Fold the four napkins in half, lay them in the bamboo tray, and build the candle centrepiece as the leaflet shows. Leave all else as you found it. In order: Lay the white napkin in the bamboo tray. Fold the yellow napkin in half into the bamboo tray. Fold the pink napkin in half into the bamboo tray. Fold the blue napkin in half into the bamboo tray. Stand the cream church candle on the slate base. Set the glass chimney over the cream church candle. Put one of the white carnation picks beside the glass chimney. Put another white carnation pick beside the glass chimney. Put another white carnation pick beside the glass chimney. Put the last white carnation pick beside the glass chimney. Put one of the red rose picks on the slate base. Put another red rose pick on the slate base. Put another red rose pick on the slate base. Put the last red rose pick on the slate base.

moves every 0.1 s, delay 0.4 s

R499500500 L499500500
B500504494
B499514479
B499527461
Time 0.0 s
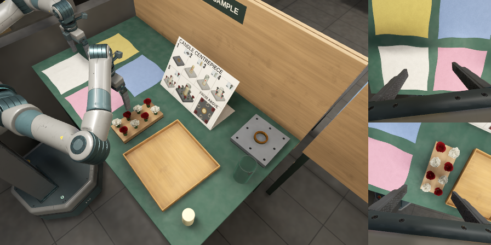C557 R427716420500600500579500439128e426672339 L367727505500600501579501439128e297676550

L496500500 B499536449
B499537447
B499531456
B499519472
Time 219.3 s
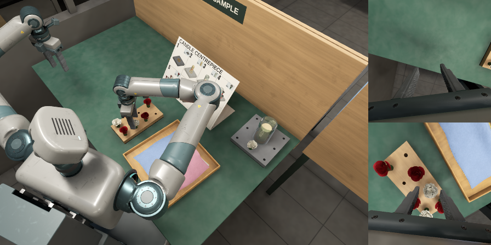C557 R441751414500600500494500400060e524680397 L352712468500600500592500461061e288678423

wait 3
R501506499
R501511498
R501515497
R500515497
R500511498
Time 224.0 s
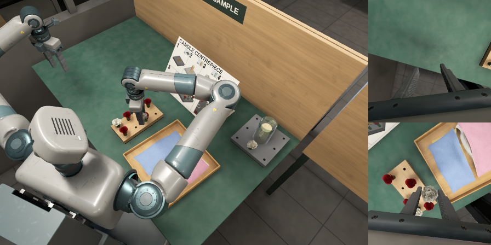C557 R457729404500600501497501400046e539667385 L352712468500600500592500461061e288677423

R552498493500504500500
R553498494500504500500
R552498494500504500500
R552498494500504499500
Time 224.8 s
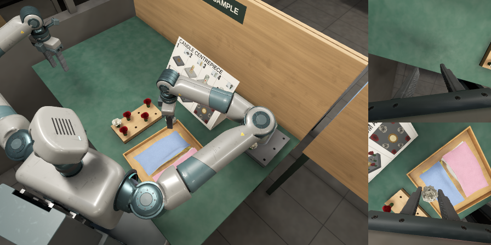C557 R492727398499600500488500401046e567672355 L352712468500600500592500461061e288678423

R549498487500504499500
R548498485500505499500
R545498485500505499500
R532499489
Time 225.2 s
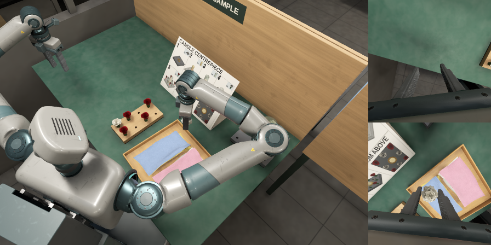C557 R507726396500600500484500401046e573674344 L352712468500600500592500461061e288678423

hold
hold
hold
hold
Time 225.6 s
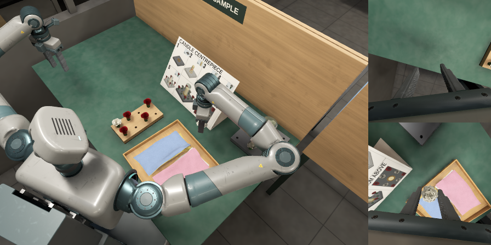C557 R524725392500600500478500402046e578676329 L352712468500600500592500461061e288678423

hold
hold
hold
hold
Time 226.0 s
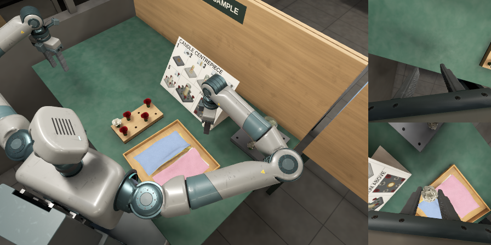C557 R528725391500600500477500403046e579677326 L352712468500600500592500461061e288678423

hold
R515500494500502500500
R530499488500503500500
R543498483500505500500
R547498481500505500500
R547499482500505500500e505504461
R547499482500505500500
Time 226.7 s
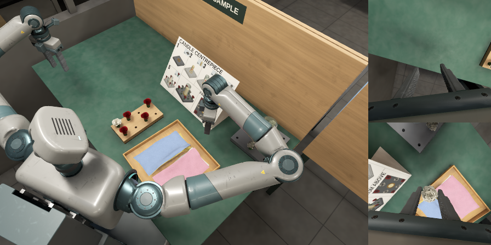C557 R530725390500600500476500403046e579677325 L352712468500600500592500461061e288678423

R547499483500505500500
R548499483500505499500
R548499484500505499500
R548499485500505499500
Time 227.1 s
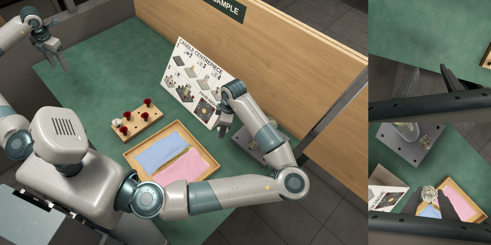C557 R546724384500600500471500404046e581680312 L353712468500600500592500461061e288678423

R548500486500505499500
R548501486500505500500
R550501486500506500500
R552500485500506499500
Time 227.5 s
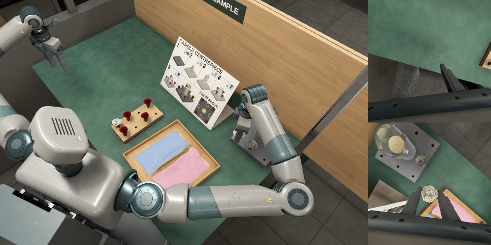C557 R564724379500600500464500407046e582682300 L353712468500600500592500461061e288677423

R552500486500506499500
R551500490500506499500
R547501499500505499500e500497504
R544501508500505499500
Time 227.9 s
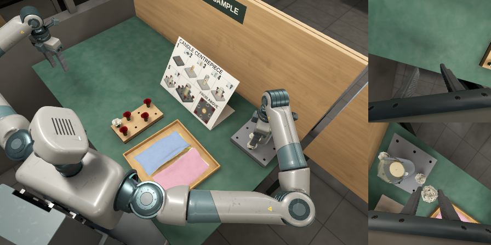C557 R581724374499600500458500409046e582684294 L353712468500600500592500461061e288677423

R542503520
R541506527500503499500
R533515526
R524524520
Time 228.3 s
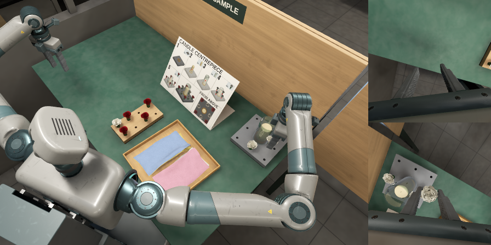C557 R598724373499600500452499412046e582683294 L353712468500600500592500461061e288677423

R514536513
R508545507
R503546503501500499500
R501541501
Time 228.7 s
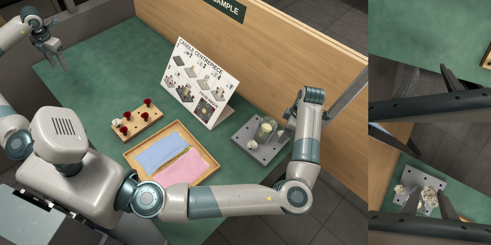C557 R609727380499600499450499413046e582683303 L353712468500600500592500461061e288677423

R500530500
R499522500
R499513500
hold
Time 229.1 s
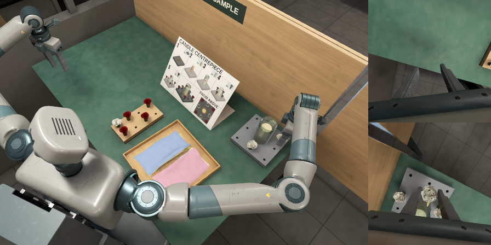C557 R612743383500600500450500413046e582688305 L353712468500600500592500461061e288677423

hold
R500500499
hold
hold
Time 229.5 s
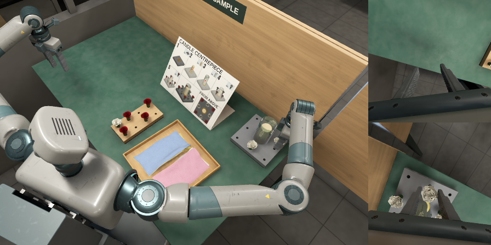C557 R612748383500600500450500413046e583690304 L353712468500600500592500461061e288677423

hold
R500501499
R500503499
R499504499
R499505499
R499506499
R500507499
R500508498
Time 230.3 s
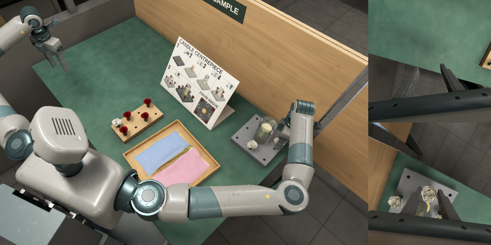C557 R612749383500600500450500413046e583690304 L353712468500600500592500461061e288677423

R500508498
R499508498
R499507499
R499507499
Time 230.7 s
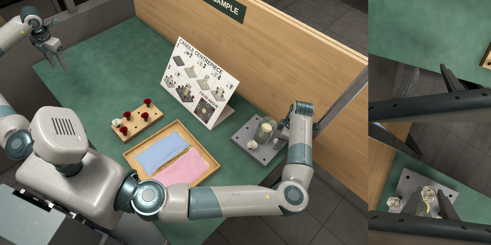C557 R612751383500600500450500413046e583690304 L353712468500600500592500461061e288677423

R500508499
R500508499
R500507499
R500506499
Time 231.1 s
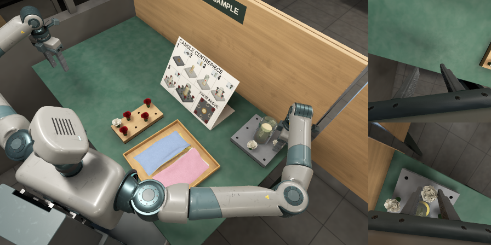C557 R612753383500600500450500413046e583691303 L353712468500600500592500461061e288677423

R499505499
R499504499
R500500499
hold
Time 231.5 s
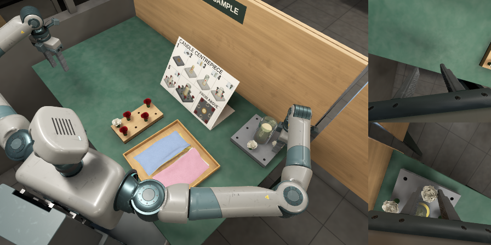C557 R612756383500600500450500413046e583692303 L353712468500600500592500461061e288677423

hold
hold
hold
hold
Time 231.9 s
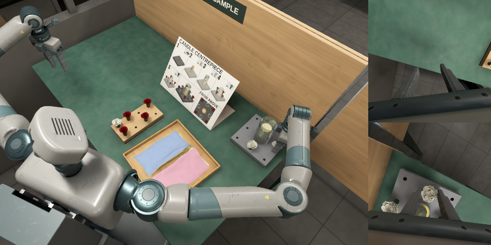C557 R612756383500600500450500413046e583692303 L352712468500600500592500461061e288677423

R499500499500500500514
hold
hold
hold
hold
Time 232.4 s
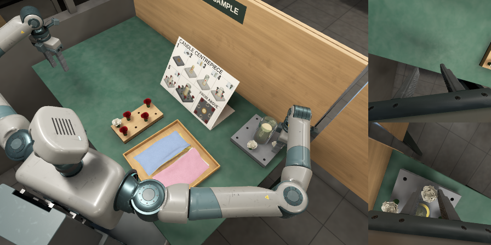C557 R612756383500600500450500413046e583692303 L353712468500600500592500461061e288677423

hold
R500493499
R500484499
R499471500
R499463499
R499455500
R499450499
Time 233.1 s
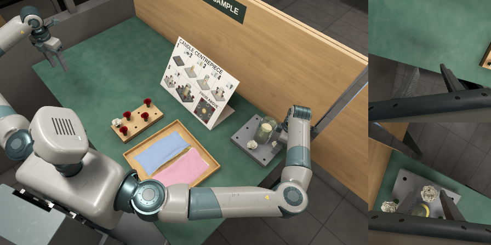C557 R612755383500600500450500413060e583691303 L353712468500600500592500461061e288677423

R499452499
R499457499
R495466497
R489474494500498499500
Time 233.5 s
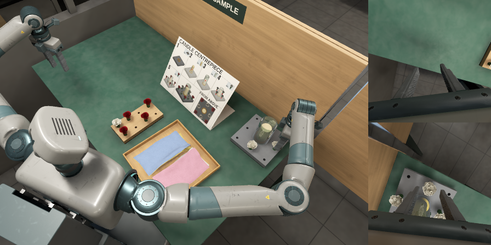C557 R612744383500600500450500413060e583689304 L353712468500600500592500461061e288677423

R474480488500497499500
R460484482500495500500
R451489481499495500500
R448494483499495500500
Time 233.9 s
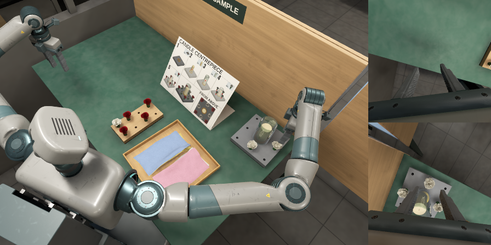C557 R612729383500600500450500413060e582684306 L353712468500600500592500461061e288677423

R450498490500495500500
R451501495500494501500e499497490
R451502500500494502500e500498499
R451502504499494502500e500496506
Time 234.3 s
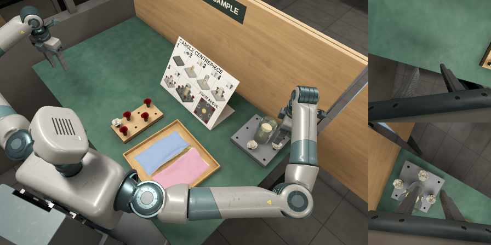C557 R599723377501600500455501411060e582684298 L353712468500600500592500461061e288677423

R450503508500494501500
R449504510500494501500
R448503512500494501500
R448503513500494501500
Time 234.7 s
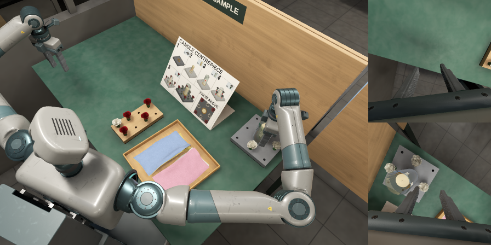C557 R582722376501600500461501408060e582683296 L353712468500600500592500461061e288677423

R448504514500494501500
R448504515500494501500
R448504515500494501500
R449504514500495500500e497493533
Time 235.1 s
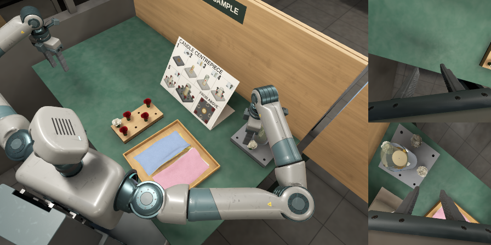C557 R565723379501600500467500405060e582682302 L353712468500600500592500461061e288677423

R450504512500495500500
R450503511500495501500
R451503510500495501500
R454504510500496501500
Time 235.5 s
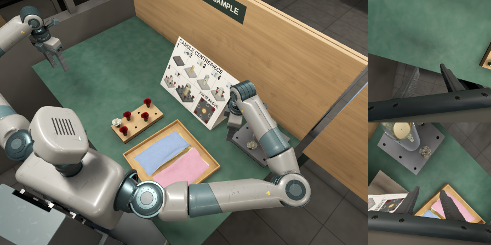C557 R548724385501600500474500403060e582681313 L353712468500600500592500461061e288677423

R467503506
R482502503
hold
hold
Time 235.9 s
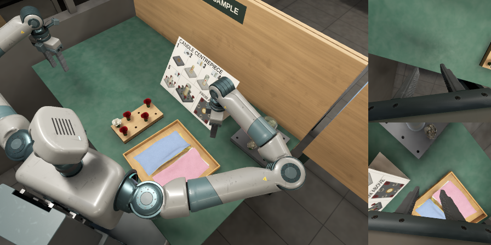C557 R531725389501600500480500402060e579679325 L353712468500600500592500461061e288678423

hold
hold
R484502503500499500500
R468503507500497500500e491493528
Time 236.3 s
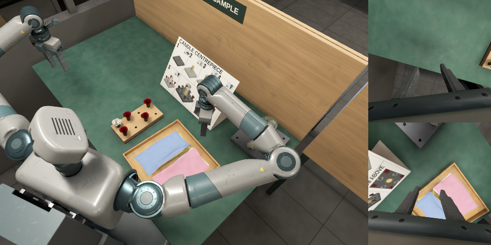C557 R524726390501600500481500402060e579679329 L353712468500600500592500461061e288678423

R455504510500496500500
R451504511500496500500
R451505511500496500500
R451505511500496500500
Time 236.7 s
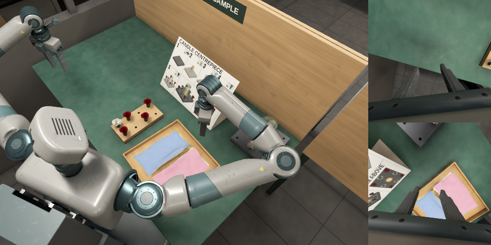C557 R520726391500600500482500402060e577678332 L353712468500600500592500461061e288678423

R451505511500496500500
R450505510501496501500
R450505510501496501500e473493543
R451505509501496501500
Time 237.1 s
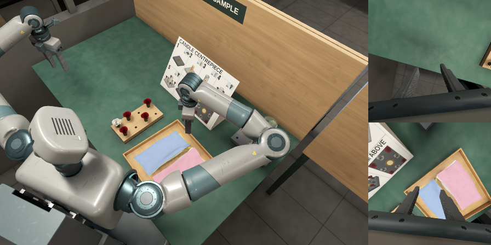C557 R506728395501600500486500401060e573676344 L352712468500600500592500461061e288677423

R451505509500496500500
R451505508500497500500
R450505507
R450504505500498501500
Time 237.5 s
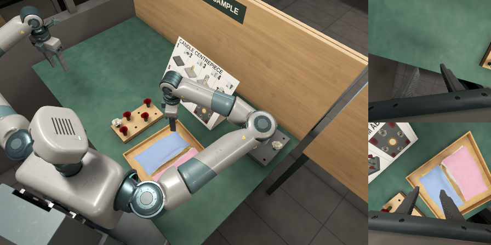C557 R487729399501600500492500400060e562674363 L352712468500600500592500461061e288677423

R449504503
R448504502e458495535
R448505502501499500500e457492533
R448504503501499500500
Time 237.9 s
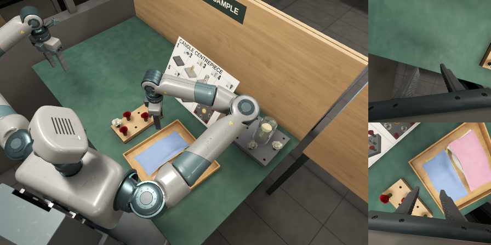C557 R470731402501600500494500400060e550672377 L352712468500600500592500461061e288677423

R450505504501498501500
R452506505
R454507509500499501500
R454509513
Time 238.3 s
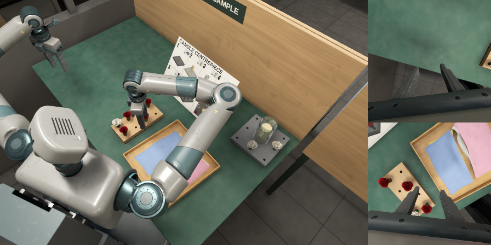C557 R452732403501600500496500400060e535670389 L352712468500600500592500461061e288677423

R453513518500501500500
R453518521
R458523521501502501500
R466527519501502501500
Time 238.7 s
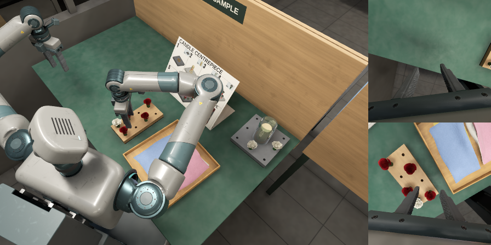C557 R436734406501600500497500400060e520670398 L352712468500600500592500461061e288677423

R479529512
R490529506
R497526501
R500522499
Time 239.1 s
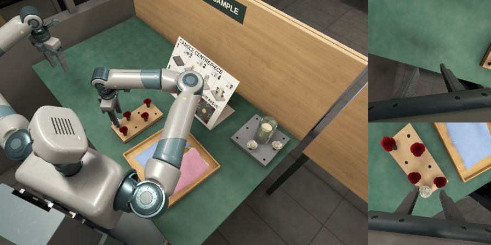C557 R423740412501600499496499400060e508673403 L352712468500600500592500461061e288677423

R501514499
hold
R501502499
hold
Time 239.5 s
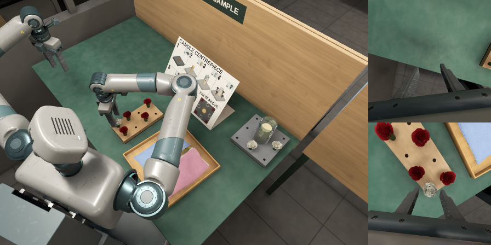C557 R419749415501600500495500400060e502680406 L352712468500600500592500461061e288677423

hold
R500505498
R500509498
R501513497
R501513497
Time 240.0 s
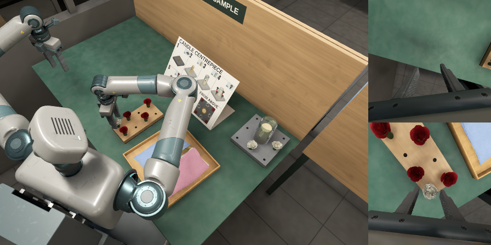C557 R419752415500600500495500400060e503682406 L352712468500600500592500461061e288677423

R501509497
R500505498
hold
hold
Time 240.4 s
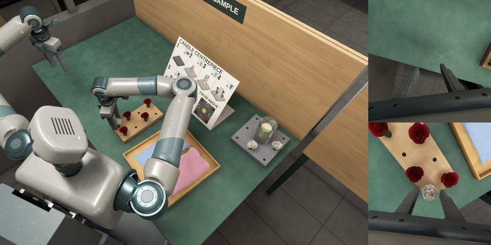C557 R419755415500600500495500400060e503684406 L352712468500600500592500461061e288677423

hold
R501500499500501500497
hold
R501500499500500500497
hold
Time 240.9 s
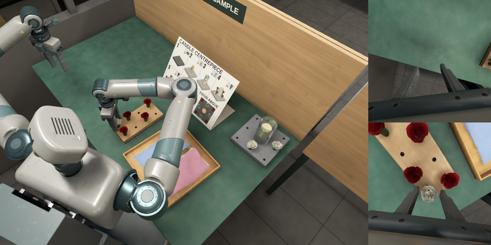C557 R419756414500600500495500400060e503685406 L352712468500600500592500461061e288677423

R500501499501500500497
hold
R500501499500500500497
hold
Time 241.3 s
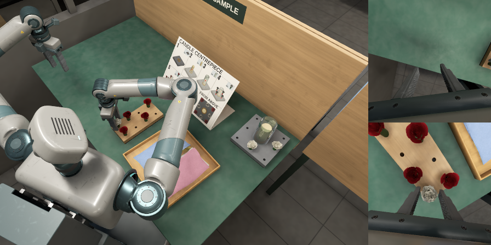C557 R419756414500600500494500400054e503685406 L352712468500600500592500461061e288677423

R500500498500500500497
hold
R500500499500500500497
hold
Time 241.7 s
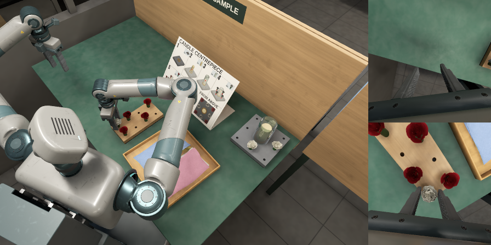C557 R419756414500600500494500400048e503685406 L352712468500600500592500461061e288677423

hold
hold
hold
hold
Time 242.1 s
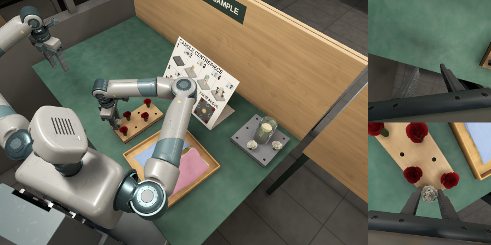C557 R419756414501600500494500400046e502685406 L352712468500600500592500461061e288677423

hold
hold
R502500498
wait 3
R501495499
R501488499
R501478499
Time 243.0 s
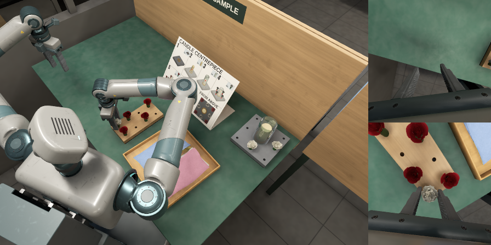C557 R419756414500600500494500400046e503685406 L352712468500600500592500461061e288677423

R500470498
R501461498
R502456497
R510456492501499500500
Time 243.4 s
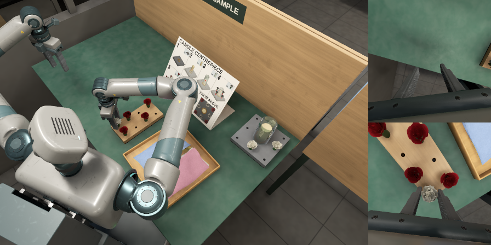C557 R419753414500600500494500400046e503683406 L352712468500600500592500461061e288677423

R520461485500498500500
R532469478500497500500
R541478475500497500500
R544486477500499500500e544489480
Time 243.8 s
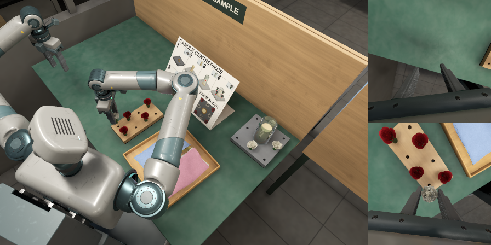C557 R420739414500600500494500400046e504674404 L352712468500600500592500461061e288677423

R545492481500501500500
R545495486500502500500
R547497490499503500500
R550498493499503500500
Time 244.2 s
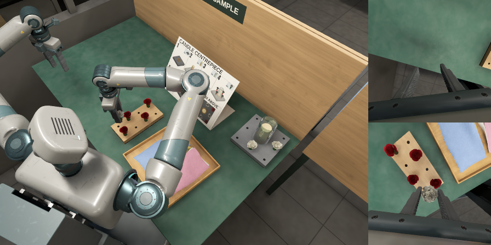C557 R430730407500600501497501400046e512669401 L352712468500600500592500461061e288677423

R552498496499503500500
R554498498500503499500
R555498500500503499500
R556499501500503499500
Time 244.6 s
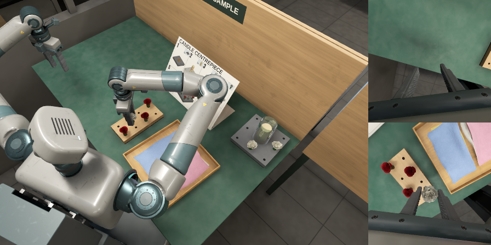C557 R445728403500600501495501400046e527668393 L352712468500600500592500461061e288678423

R556499502
R557499503500503500500
R556499503500503500500e536506460
R556499502
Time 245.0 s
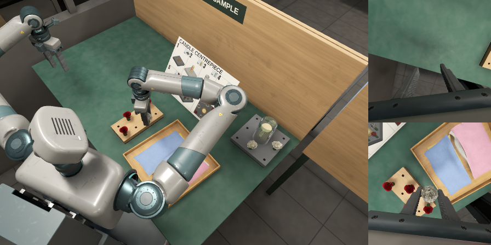C557 R463727403500600501491501400046e543670383 L352712468500600500592500461061e288678423

R555500500500503499500
R554499498500504499500
R551500497500504499500
R536500497
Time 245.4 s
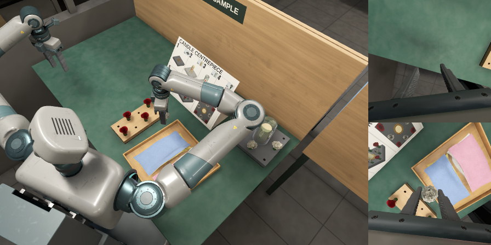C557 R485727405499600500488500401046e560674366 L352712468500600500592500461061e288678423

hold
hold
R501500499
hold
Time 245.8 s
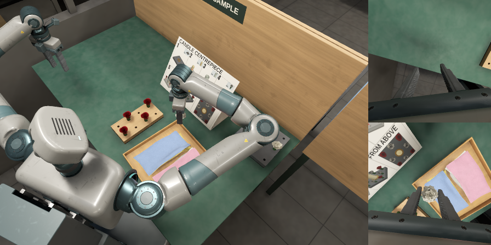C557 R500727404500600500484500401046e567676356 L352712468500600500592500461061e288678423

hold
R517500497500503500500
R534500495500504500500
R549500493500506500500e519505462
